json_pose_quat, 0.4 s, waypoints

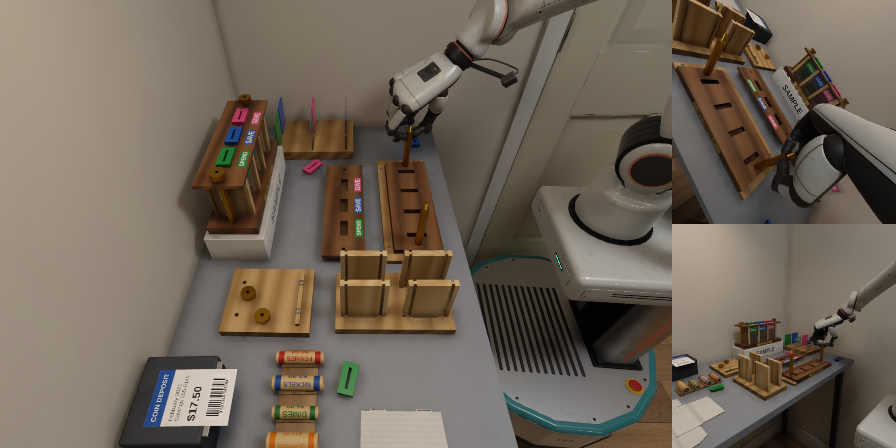R 529 -120 100, 15 -14 -98, 87 49 6, 0, tips 25 51 154, 26 80 156, 9 62 97, -14 57 87, -30 57 78. Base. Camera 610 645 620, 9 -67 -73, -100 -9 -3
{"arm": {"position": [0.529, -0.120, 0.100], "rotation": [0.101, 0.504, 0.858, -0.024], "gripper": 0.000, "thumb": [0.025, 0.051, 0.154], "index": [0.026, 0.080, 0.156], "middle": [0.009, 0.062, 0.097], "ring": [-0.014, 0.057, 0.087], "little": [-0.030, 0.057, 0.078]}, "base": [0.000, 0.000, 0.000]}

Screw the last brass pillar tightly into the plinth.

{"arm": {"position": [0.527, -0.121, 0.100], "rotation": [0.102, 0.609, 0.785, -0.040], "thumb": [0.026, 0.067, 0.145], "index": [0.029, 0.063, 0.147], "middle": [0.009, 0.062, 0.090], "ring": [-0.015, 0.059, 0.081], "little": [-0.030, 0.059, 0.073]}, "base": [0.001, 0.000, 0.000]}
